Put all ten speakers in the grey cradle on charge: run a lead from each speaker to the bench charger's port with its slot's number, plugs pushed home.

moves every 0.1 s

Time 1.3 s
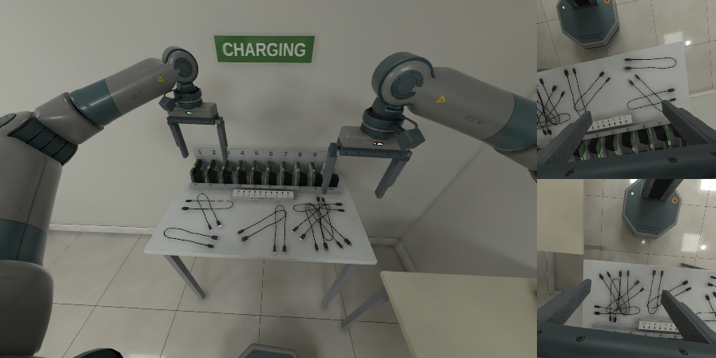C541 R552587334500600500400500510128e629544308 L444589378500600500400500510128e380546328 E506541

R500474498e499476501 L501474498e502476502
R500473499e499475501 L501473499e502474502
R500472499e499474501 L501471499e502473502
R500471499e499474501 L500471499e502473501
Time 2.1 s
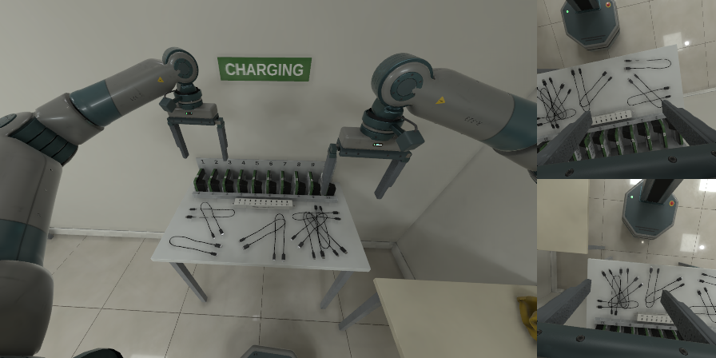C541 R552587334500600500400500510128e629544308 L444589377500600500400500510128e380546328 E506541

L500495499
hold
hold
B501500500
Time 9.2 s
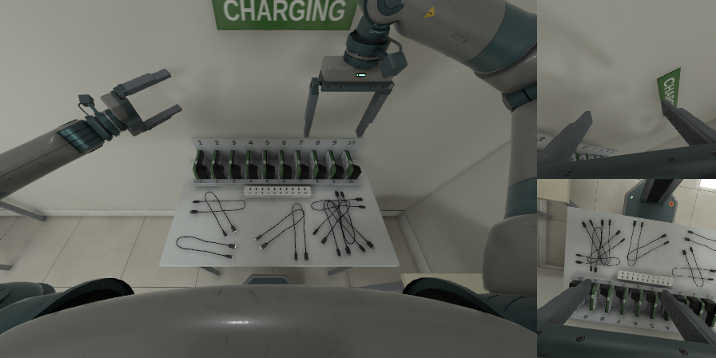C556 R540584343500600500400500498128e619541326 L420584387564500577518403486128e338575261 E500556

L424578498444465469500
L428584485445465470500
L436586473447464472500
L445581468450464473500
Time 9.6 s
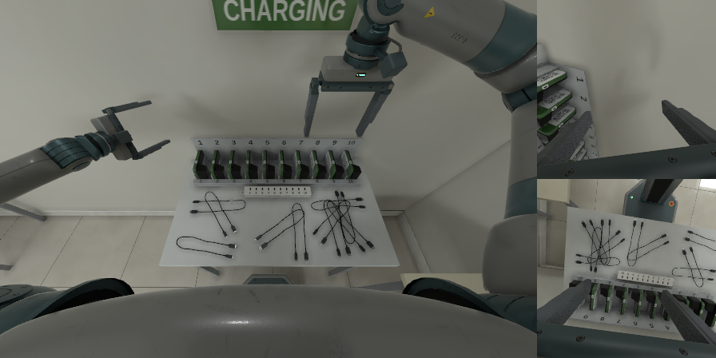C556 R540584343500600500400500498128e619541326 L395612382535537586474415547128e335570250 E500556

L457573466454465475500e499498494
L468564468458467476500e502508501
L480556470461469476500e505518507
L491548471463471477500e507525511
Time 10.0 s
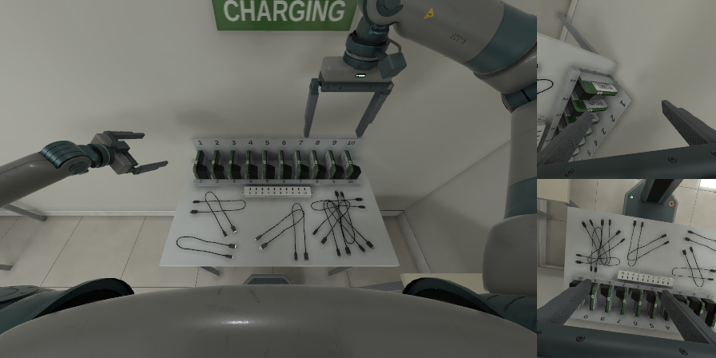C556 R540584343500600500400500498128e619541326 L384633373521565573436453561128e335570248 E500556

L502540470465473478500e508527513
L510534467466476479500e509527514
L517527465467479480500e509525514
L521522463468482481500e509523514
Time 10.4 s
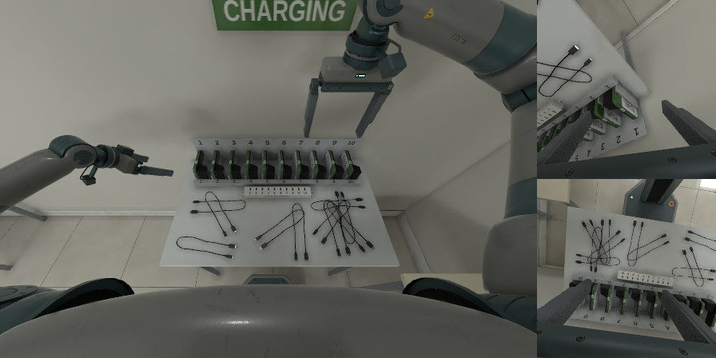C556 R540584343500600500400500498128e619541326 L386646362524584548412497548128e337578252 E500556

L524515462470485483500e510523514
L526510462471487484500e510522513
L527504464473489486500e510521513
L526500465474492487500e509518513
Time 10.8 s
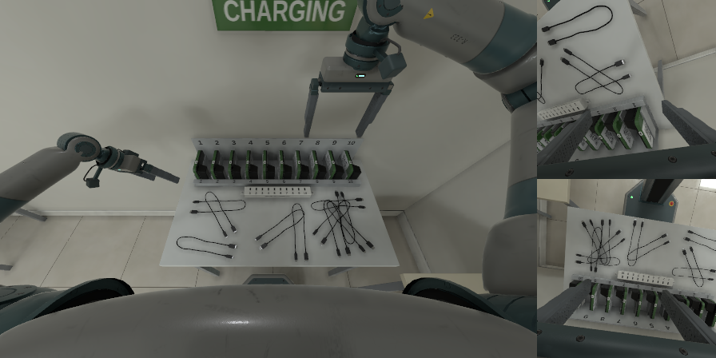C556 R540584343500600500400500498128e619541326 L396651348537591519409532524128e340585255 E500556

L525496467476494488500e509518512
L522493470479495490500e509516511
L520491472481496491500e509516510
L517491475483498492500
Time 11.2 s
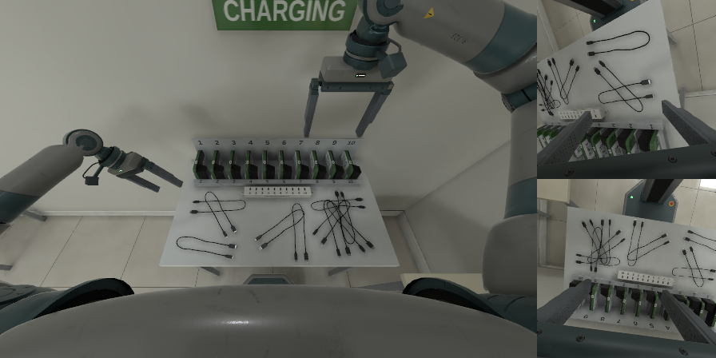C556 R540584343500600500400500498128e619541326 L403649338548588499413548509128e342589258 E500556

L515491479486499493500
L513491482488500495500
L510492486490500496500
L507493489493500497500e505508505
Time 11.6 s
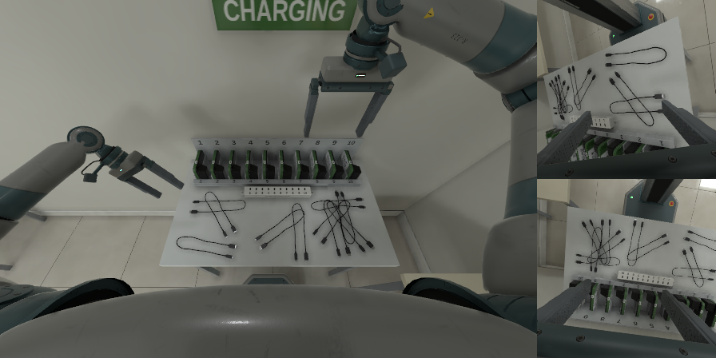C556 R540584343500600500400500498128e619541326 L407646332554583488416554501128e343591260 E500556

L505495493496500498500
L503497495498500499500
hold
hold
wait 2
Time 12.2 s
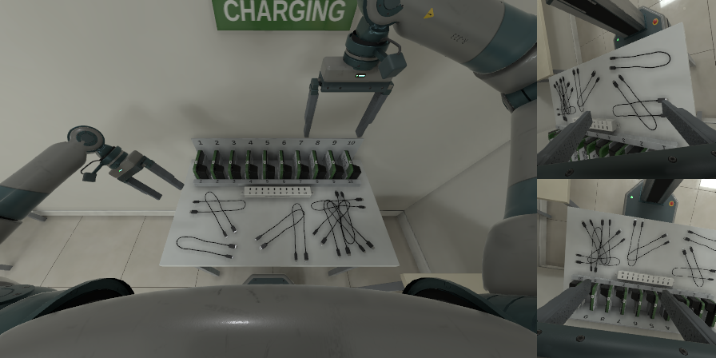C556 R540584343500600500400500498128e619541326 L408645331555582485417556499128e344593260 E500556

hold
L502498498
hold
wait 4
R499500497499501501500
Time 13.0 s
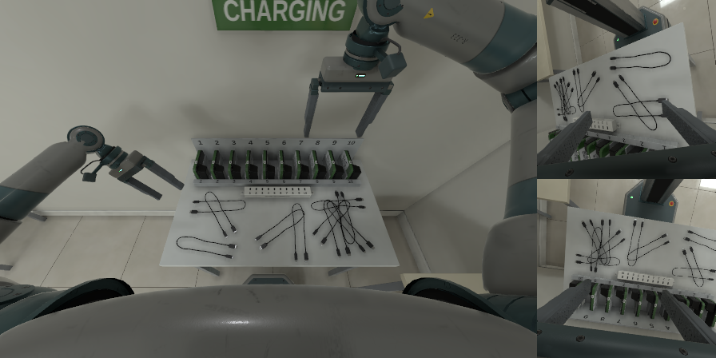C556 R540584343500600500400500498128e619541326 L408645331555582485417556499128e344593260 E500556

R497502494497501503500
R494504490495502505500
R491506486493503508500e505510497
R487507483491504510500e507511496
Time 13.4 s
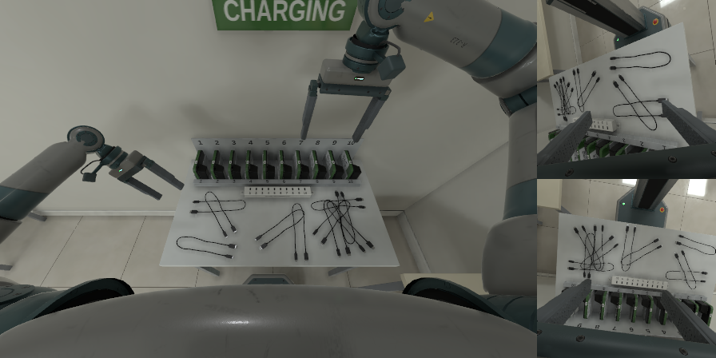C556 R537586340494600493400494501128e620543325 L408645331555582485417556499128e344593260 E500556

R484506480488506512500e508512495
R481505477486507514500e509515494
R479503474484509516500e511518492
R476499473482511517500e513518491
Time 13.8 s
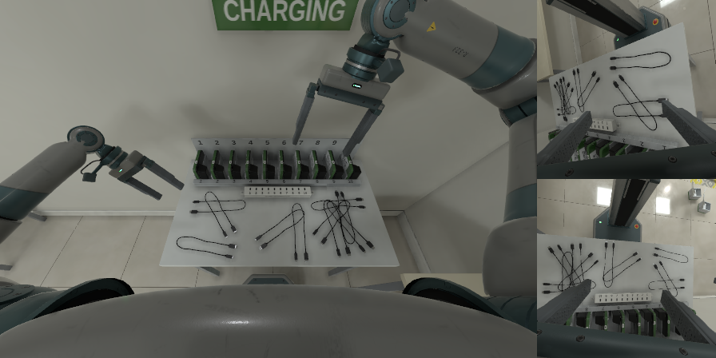C556 R531587333479596480402481511128e623547323 L408645331555582485417556499128e344593260 E500556

R473495472479513519500e512520490
R471490473476515520500e514521488
R470484475474517522500e515524486
R471477480472519522500e518525483
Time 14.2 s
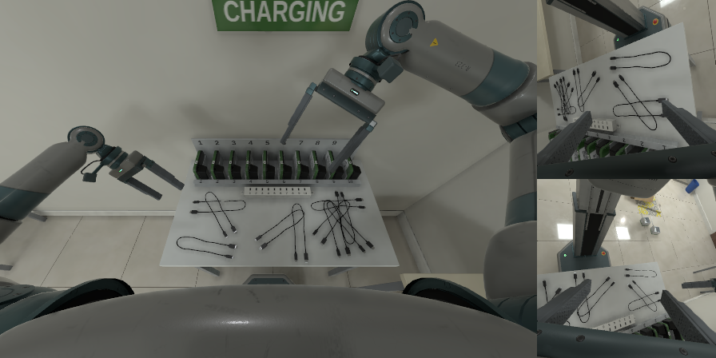C556 R521585324454580462412466534128e628554319 L408646331555582485417556499128e344593260 E500556

R472471487469521523500e517527482
R474464496466524523500e519525479
R477460506464526523500e518526478
R483457519462529523500e519526475
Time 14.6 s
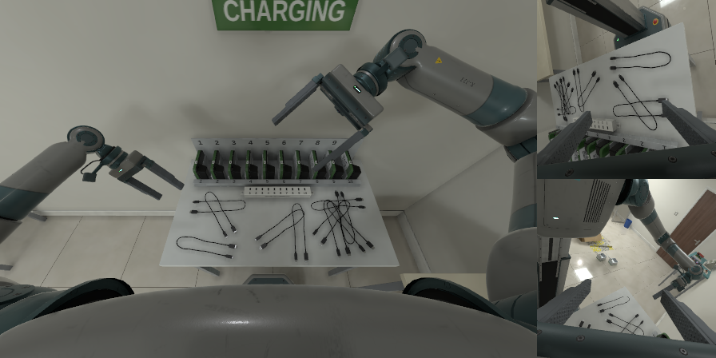C556 R511572322422542454440468574128e635562313 L408645331555582485417556499128e344593260 E500556

R490457532459531522500e520524473
R499460546456533522500e519525471
R510466560454534521500e519522470
R522476573452535520500e519522468
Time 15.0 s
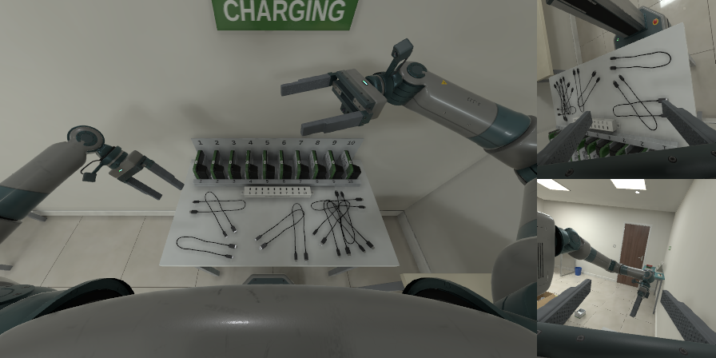C556 R510559339402502479479505598128e642570303 L408645331555582485417556499128e344593260 E500556

R535490583451536519500e518520467
R547506588449537518500e518518465
R560525590447538517500e518515464
R572544587446539516500e518512463
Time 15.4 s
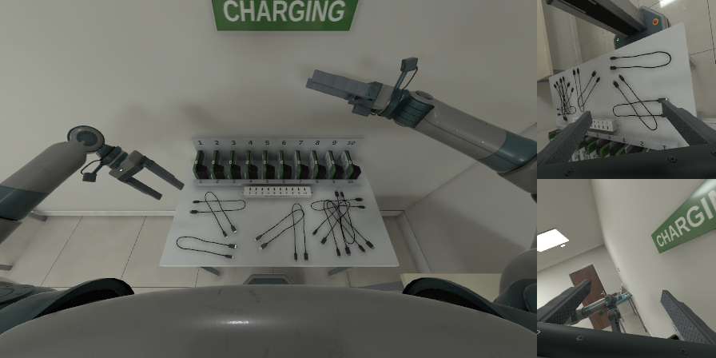C556 R526562370405484528512562578128e648575291 L408645331555582485417556499128e344593260 E500556

R583564579445539515500e517509463
R591582566444539513500
R598598549444539512500
R602609529444539512500
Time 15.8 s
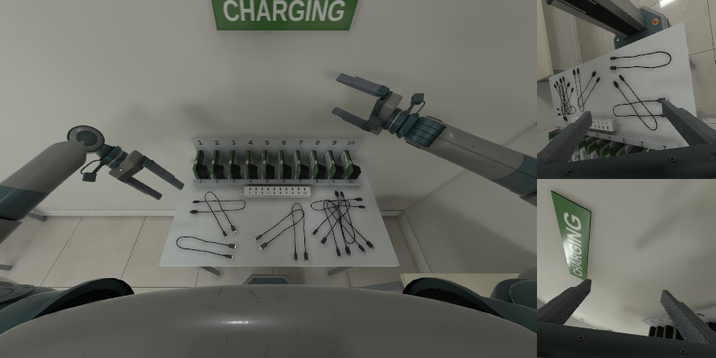C556 R552585391426501567522595523128e654576279 L408645331555582485417556499128e344593260 E500556

R600611510444539513500e512501467
R591604494445537516500e509501473
R577592482448536520500e505503481
R563580473451535523500e503505485
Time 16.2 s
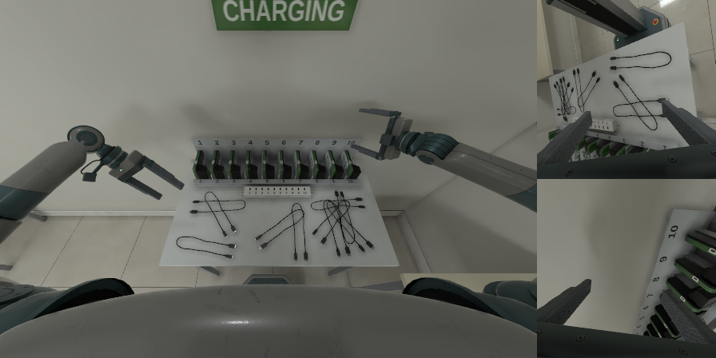C556 R587625392458545579493585447128e658576268 L408645331555582485417556499128e343593260 E500556

R550570466453535524500e501507489
R537557463455534525500e499509494
R524545462457533524500e497512498
R513533461460531523500e496514501
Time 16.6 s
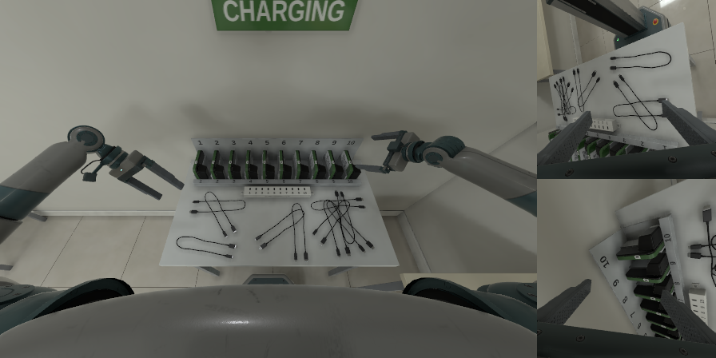C556 R600645380469574560447539425128e658579265 L408645331555582485417556499128e344593260 E500556

R505525460462529521500e495515502
R499519457464527520500e495515502
R495513456466525518500e495515501
R493509455467522516500e495514501
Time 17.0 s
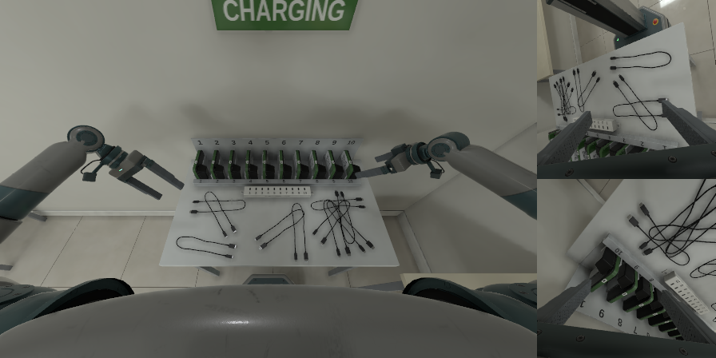C556 R600651366466587536420493440128e657583264 L408645331555582485417556499128e344593260 E500556

R491504456469519515500e495513501
R489499457470517514500e495513501
R489496459472515512500e495513501
R490493461474513510500e495512501
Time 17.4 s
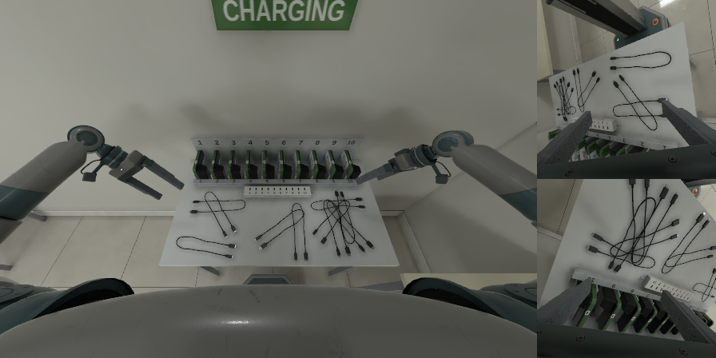C556 R597652351457589512414463466128e656586263 L408645331555582485417556499128e344593260 E500556

R491491464476511509500e495511502
R492490467479509508500e496510501
R493490471481508507500e496509501
R494490474484506505500e496508501
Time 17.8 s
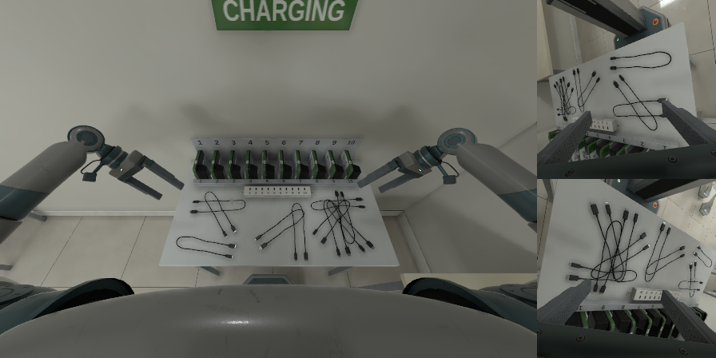C556 R594648340449586495415449487128e656589263 L408645331555582485417556499128e344593260 E500556

R495490478486505504500e497507501
R496491482489503503500e497506501
R497493486491502503500e497506502
R499495490494501502500e498504502
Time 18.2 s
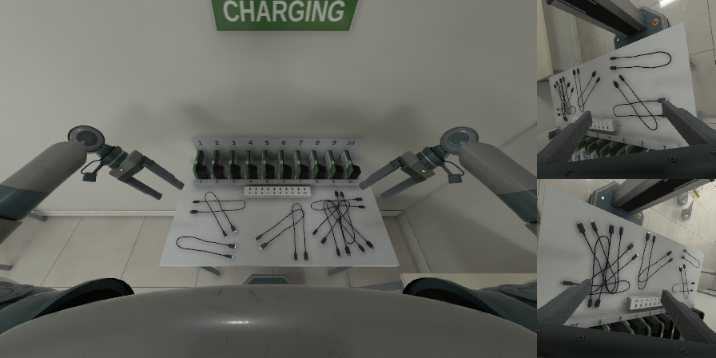C556 R593646335446583487416445497128e655591262 L408645331555582485417556499128e344593260 E500556

R499497493496501501500e498504502
Re499502502
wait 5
R500499498
hold
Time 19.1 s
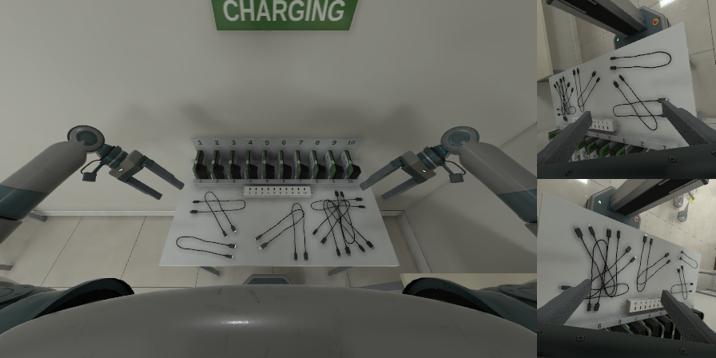C556 R593645333445582484417445499128e655591262 L408645331555582485417556499128e344593260 E500556

hold
hold
R495501496499500500493
R488503491497499498472
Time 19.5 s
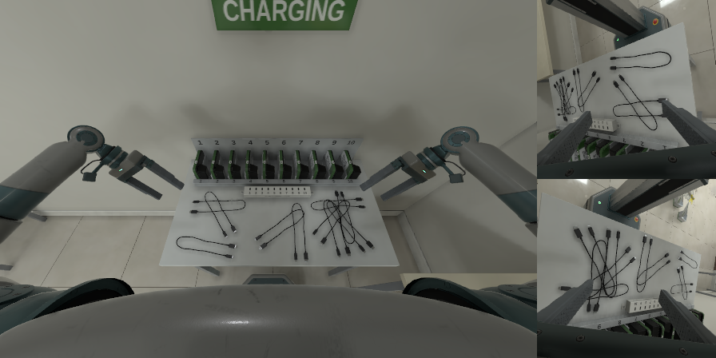C556 R592646332445582484417445500106e655591262 L408645331555582485417556499128e344593260 E500556

R477508484494498496500
R466513477491497493471
R455518470488497492500
R447521465487496490472
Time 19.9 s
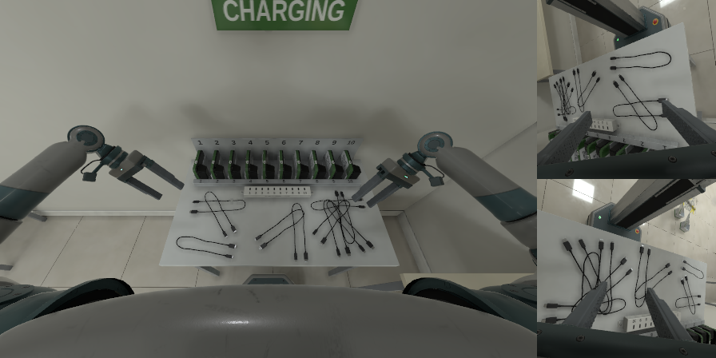C556 R582650326452584475413451502071e651596266 L408645331555582485417556499128e344593260 E500556

R444523463486496489500
R443524462486496488484
R443525463486496488500
R444526463486496488496e462528537
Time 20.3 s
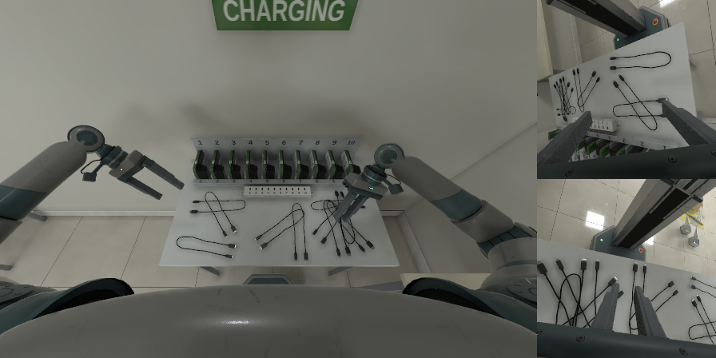C556 R560660311467584457406466506023e641608276 L408645331555582485417556499128e344593260 E500556

R445528463486496488500e462520541
R446530463486496487500e460515543
R447533464487496487500e454520540
R449535465487496487500e449521538
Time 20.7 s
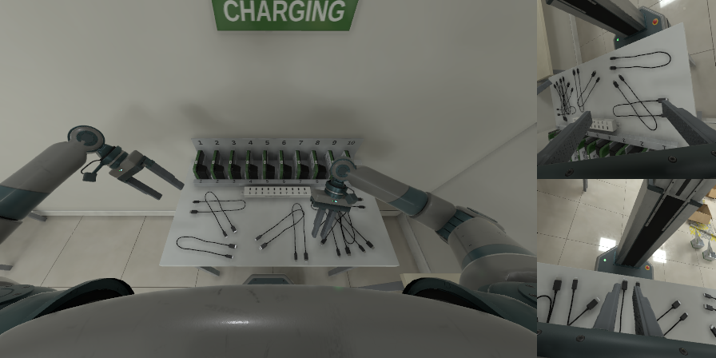C556 R542671299483579442402482505023e626616289 L408645331555582485417556499128e344593260 E500556

R454539468488496488500e447522533
R460542473489496488500e446523525
R470541480492497490500
R479536485494497493500
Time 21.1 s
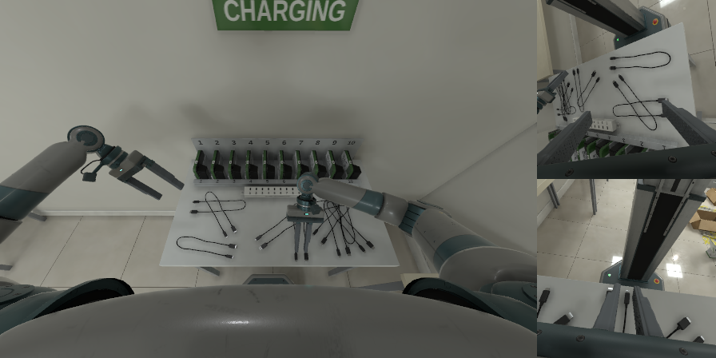C556 R529685290497572431400497502023e608624298 L408645331555582485417556499128e344593260 E500556

R489527491497498496500
R496517495
R500508498
R501503499
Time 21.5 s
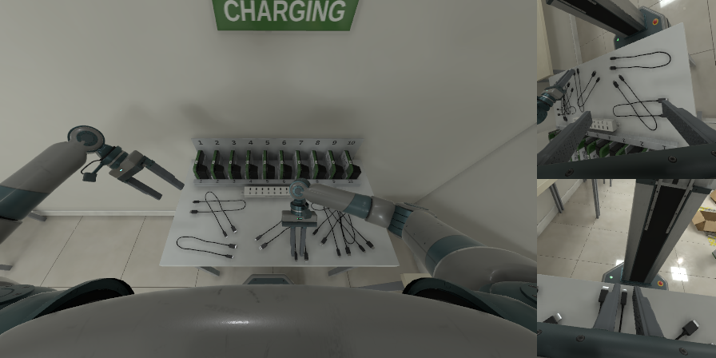C556 R526691288499571430400500500023e602627299 L408645331555582485417556499128e344593260 E500556

hold
hold
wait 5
R502503499
R502507499
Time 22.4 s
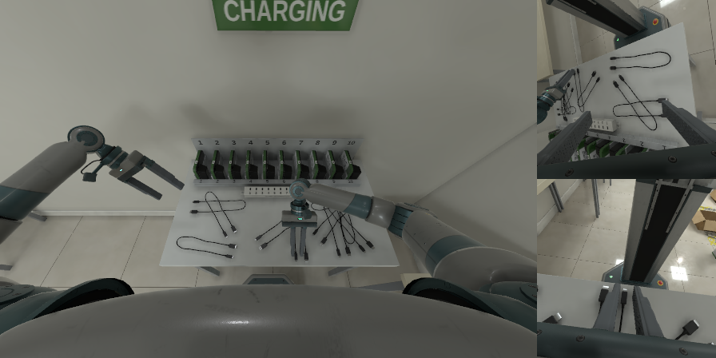C556 R527691288499571430400499501023e602627298 L408645331555582485417556499128e344593260 E500556

R502513499499501500500
R501516499
R501517499
R501515499500500499500
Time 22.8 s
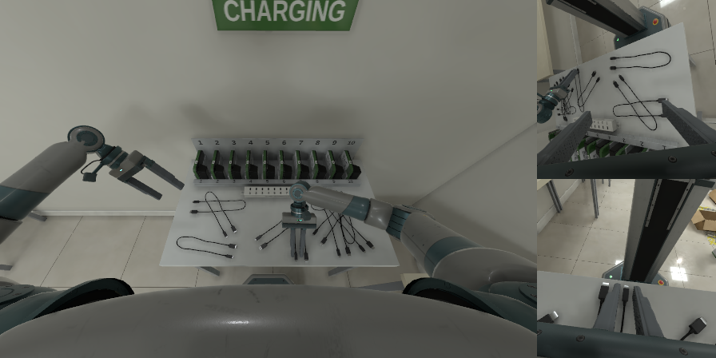C556 R527696288499570429400500501023e601629297 L408645331555582485417556499128e344593260 E500556

R501511499
R501506499
hold
R501501499
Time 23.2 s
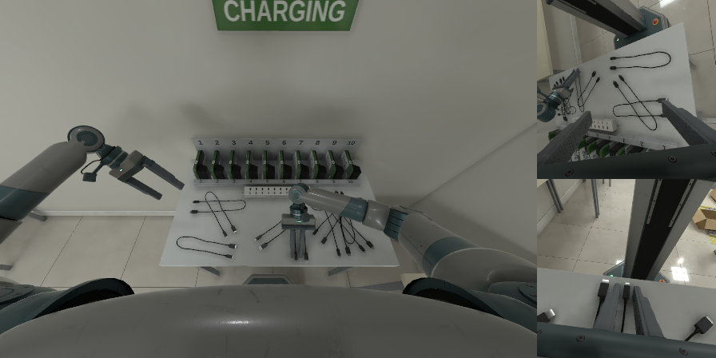C556 R527699288499570429400500501023e600630297 L408645331555582485417556499128e344593260 E500556

R501501499500500500477
hold
hold
hold
hold
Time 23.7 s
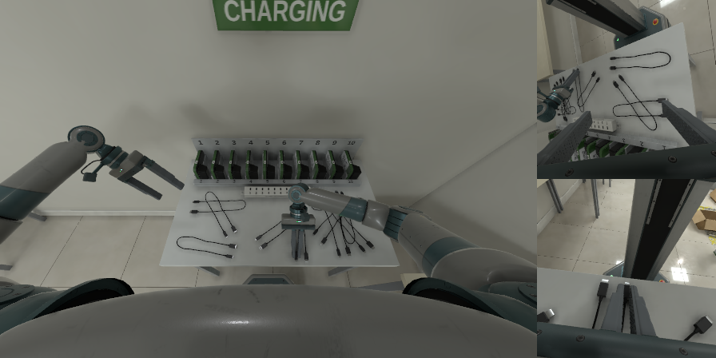C556 R527699288499570429400500501011e600630297 L408645331555582485417556499128e344593260 E500556

hold
R502497499
R501491500500500500500
R500480501500499503500
R497469503501497506500
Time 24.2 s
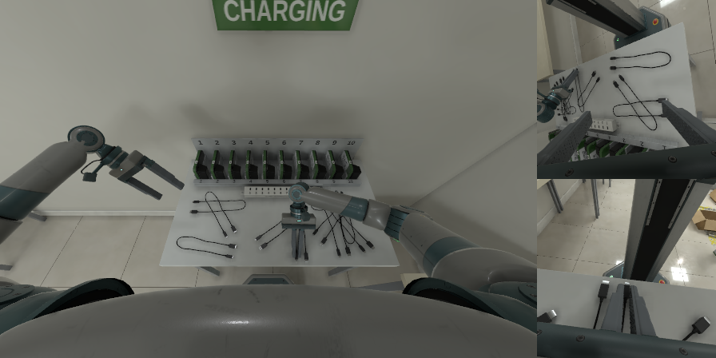C556 R527697288499570429400500501011e600629297 L408645331555582485417556499128e344593260 E500556

R493457506503495511500
R487450510504492516500
R480446518505490521500
R472447525507488523500
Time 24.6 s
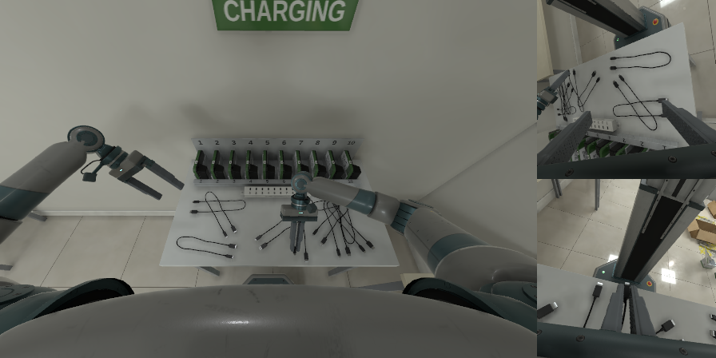C556 R523683291494573431401486494011e604625301 L408645331555582485417556499128e344593260 E500556

R465452531508487524500
R460457535509486524500
R456464538510486524500
R454468540511486524500
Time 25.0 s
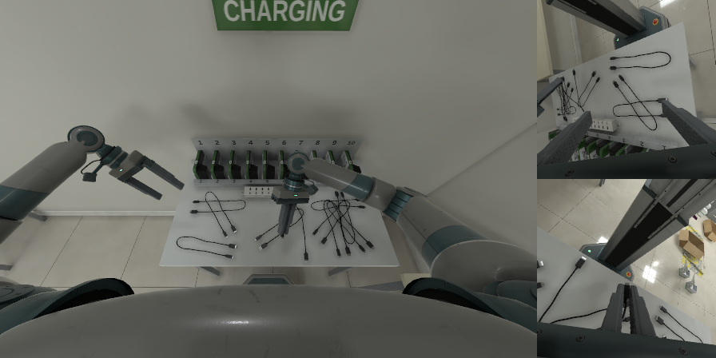C556 R509666304482576437413458474011e598621309 L408645331555582485417556499128e344593260 E500556

R453472542512486524500
R453473542513486523500
R455471539514486522500
R460467535515487522500
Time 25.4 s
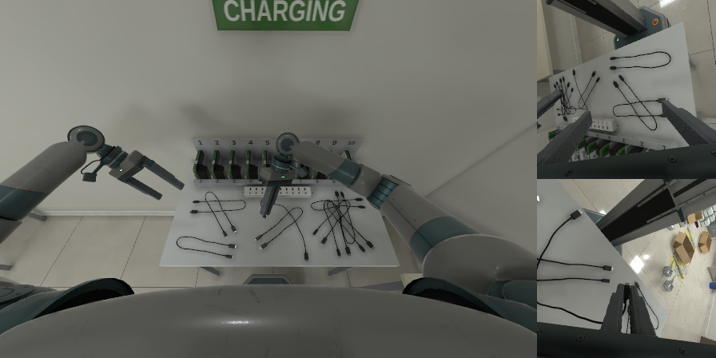C556 R492656318471577444434441453011e586617317 L408645331555582485417556499128e344593260 E500556

R469458527516487522500
R479449519516486521500
R488439510517486520500
R496433503517486519500
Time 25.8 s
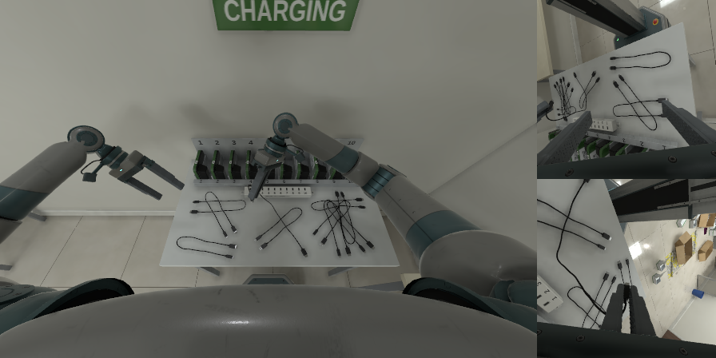C556 R483640326460578453459439432011e584612322 L409645331555582485417556499128e344593260 E500556

R500430500517486519500
R502429498517485518500
R503428498518485518500
R503429498519485517500
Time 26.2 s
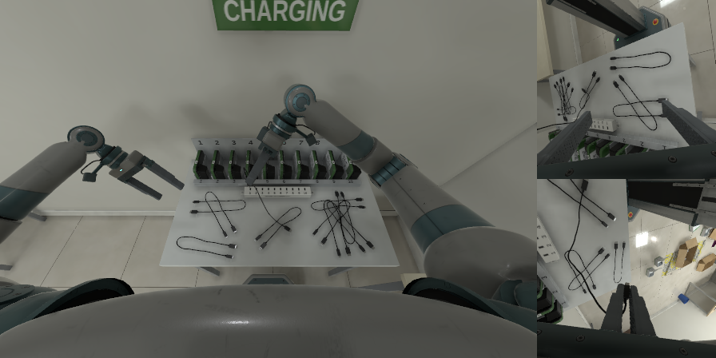C556 R483618327451578461482447417011e587604326 L408645331555582485417556499128e344593260 E500556

R503429499520486516500
R503429499520486515500
R503428500521486515500
R503430501521486514500
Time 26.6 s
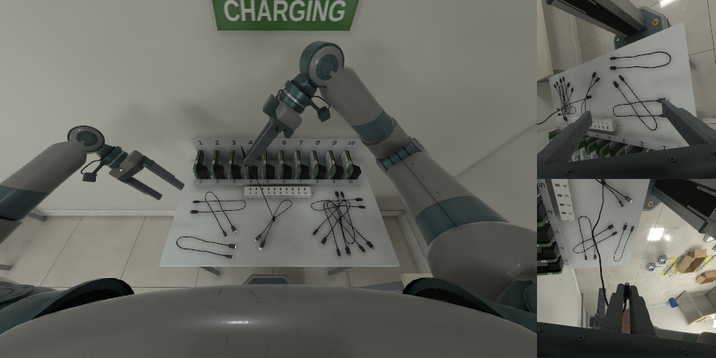C556 R484591327441575472508471405011e588593331 L408645331555582485417556499128e344593260 E500556

R502435502520487513500
R502443501518489511500
R501457501514492508500
R501470500510495506500
